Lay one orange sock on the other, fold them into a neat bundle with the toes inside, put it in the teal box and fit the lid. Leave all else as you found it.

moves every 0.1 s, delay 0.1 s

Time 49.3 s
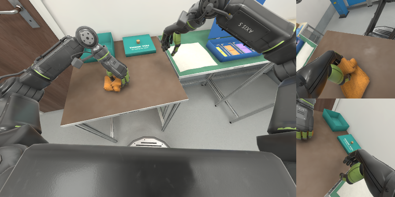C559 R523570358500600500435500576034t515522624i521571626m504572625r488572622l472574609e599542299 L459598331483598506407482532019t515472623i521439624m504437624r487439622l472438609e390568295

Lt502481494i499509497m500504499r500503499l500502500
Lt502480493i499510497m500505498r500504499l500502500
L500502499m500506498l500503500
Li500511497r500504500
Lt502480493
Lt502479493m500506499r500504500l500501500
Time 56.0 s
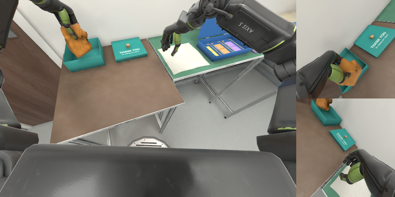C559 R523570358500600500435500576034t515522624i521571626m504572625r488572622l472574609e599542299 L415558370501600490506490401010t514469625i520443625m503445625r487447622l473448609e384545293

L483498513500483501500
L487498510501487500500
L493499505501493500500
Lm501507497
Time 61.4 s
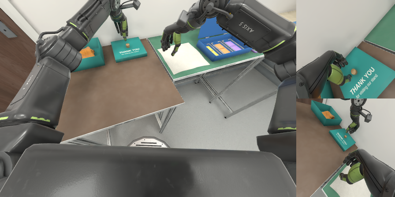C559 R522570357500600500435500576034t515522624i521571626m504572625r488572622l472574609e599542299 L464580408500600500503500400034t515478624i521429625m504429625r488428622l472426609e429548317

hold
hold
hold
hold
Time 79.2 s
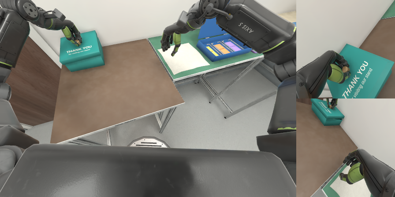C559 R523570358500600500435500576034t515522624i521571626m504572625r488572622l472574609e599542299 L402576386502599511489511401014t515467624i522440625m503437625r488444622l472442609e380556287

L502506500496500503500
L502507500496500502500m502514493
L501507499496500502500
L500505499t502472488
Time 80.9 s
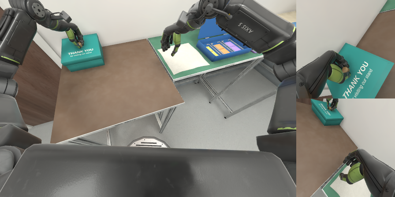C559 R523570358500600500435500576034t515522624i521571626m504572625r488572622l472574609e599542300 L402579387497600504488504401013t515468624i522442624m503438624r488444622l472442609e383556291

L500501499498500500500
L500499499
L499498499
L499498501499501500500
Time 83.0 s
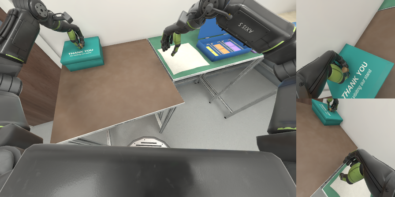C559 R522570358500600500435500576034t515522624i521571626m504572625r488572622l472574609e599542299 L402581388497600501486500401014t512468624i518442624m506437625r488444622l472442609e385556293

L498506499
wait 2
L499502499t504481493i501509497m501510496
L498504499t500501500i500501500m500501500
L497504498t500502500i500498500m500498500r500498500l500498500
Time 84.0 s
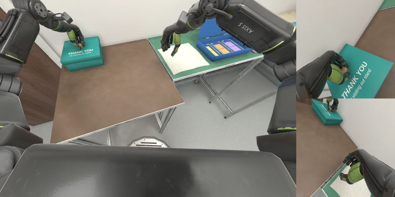C559 R522570358500600500435500576034t515522624i521571626m504572625r488572622l472574609e599542299 L402581388497600501486500401021t512470623i518437624m503432625r487438622l472436609e385556293

L499501498t503513501i502485501m501490500r500494500l501493500
L500501498i503489500m500500501
L500500499t501502500i502497500m500504500
L501497499t500496500i501503500
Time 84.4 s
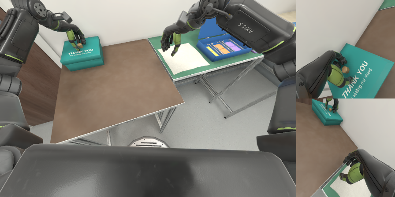C559 R523570358500600500435500576034t515522624i521571626m504572625r488572622l472574609e599542299 L401581388497600501486500401051t515486624i520420625m504418625r487426622l472423609e385556293

L500493498m500505500
L500481498t499496500i499505500m500504500
L500471496i500501500m500501500
L498469486t500487498i500506500m500503499
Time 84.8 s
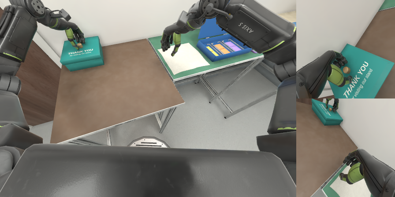C559 R523570358500600500435500576034t515522624i521571626m504572625r488572622l472574609e600542299 L401578387497600500487500401043t515482624i521423625m504424625r487425622l472423609e385555293

L494473473500500499500t500499500i500502500m500501500
L489478460t501492499i500505500m500503500
L487484452t500506501i500499500m500499500
L486485449499500499500
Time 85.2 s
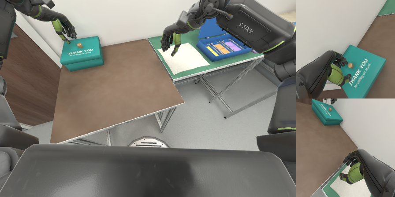C559 R523570357500600500435500576034t515522624i521571626m504572625r488572622l472574609e599542299 L398567377498600501487500401035t515476624i521427625m504426625r487425622l472423609e379552287

L486486449m500499500
L487486450499500499500
L488487452500500498500
L491488462
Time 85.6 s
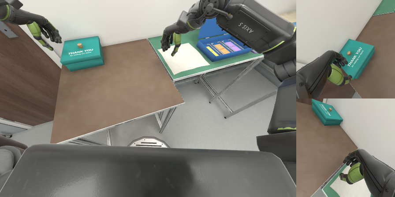C559 R523570358500600500435500576034t515522624i521571626m504572625r488572622l472574609e600542299 L392561356498600500487500401040t515481624i521426625m504426625r487425622l472423609e369550269

L494492474
L498496487
hold
hold
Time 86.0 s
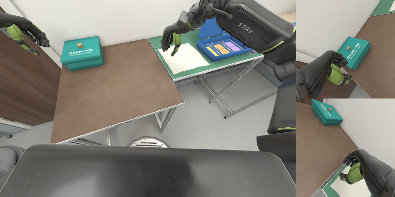C559 R523570358500600500435500576034t515522624i521571626m504572625r488572622l472574609e600542300 L389558345500600501487501401040t515481624i521426625m504426625r487425622l472423609e366548258

hold
hold
hold
hold
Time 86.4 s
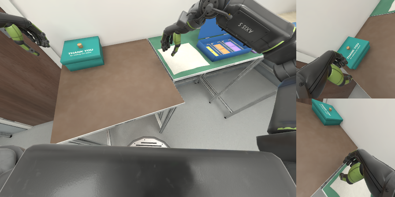C559 R523570358500600500435500576034t515522624i521571626m504572625r488572622l472574609e600542299 L389558344500600500487500401040t515481624i521426625m504426625r487425622l472423609e366548258

hold
hold
hold
hold
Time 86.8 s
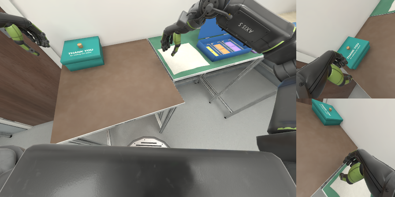C559 R523570358500600500435500576034t515522624i521571626m504572625r488572622l472574609e600542299 L389558345500600500487500401040t515481624i521426625m504426625r487425622l472423609e366548258

hold
hold
hold
hold
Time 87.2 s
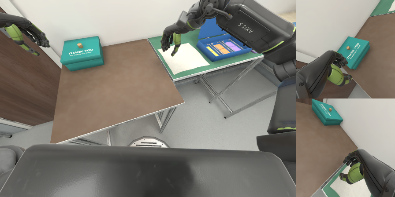C559 R523570358500600500435500576034t515522624i521571626m504572625r488572622l472574609e600542299 L389558345500600500487500401040t515481624i521426625m504426625r487425622l472423609e366548258

done
